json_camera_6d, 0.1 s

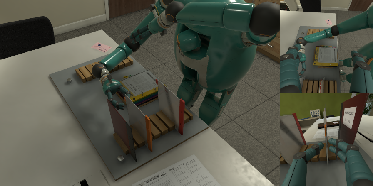R -68 48 1150, 55 67 -49, -83 43 -35, 12, tips 0 -15 146, 12 14 147, -12 14 146. L 34 -252 1115, -38 12 92, 84 -36 40, 126, tips 0 75 145, 12 -74 147, -12 -74 147. Base. Camera 947, 0 -74 -67
{"right": {"position": [-0.068, 0.048, 1.150], "rotation": [0.016, -0.603, -0.798, -0.832, 0.435, -0.345], "gripper": 0.012, "thumb": [0.000, -0.015, 0.146], "index": [0.012, 0.014, 0.147], "middle": [-0.012, 0.014, 0.146]}, "left": {"position": [0.034, -0.252, 1.115], "rotation": [-0.379, -0.924, -0.039, 0.843, -0.362, 0.398], "gripper": 0.126, "thumb": [0.000, 0.075, 0.145], "index": [0.012, -0.074, 0.147], "middle": [-0.012, -0.074, 0.147]}, "base": [0.000, 0.000, 0.000]}

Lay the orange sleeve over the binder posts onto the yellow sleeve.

{"right": {"position": [-0.059, 0.060, 1.141], "rotation": [0.016, -0.602, -0.798, -0.833, 0.434, -0.344], "gripper": 0.010, "thumb": [0.000, -0.013, 0.146], "index": [0.012, 0.012, 0.147], "middle": [-0.012, 0.012, 0.147]}, "left": {"position": [0.034, -0.252, 1.115], "rotation": [-0.379, -0.925, -0.039, 0.843, -0.362, 0.398], "gripper": 0.126, "thumb": [0.000, 0.075, 0.145], "index": [0.012, -0.074, 0.147], "middle": [-0.012, -0.074, 0.147]}, "base": [0.000, 0.000, 0.000]}
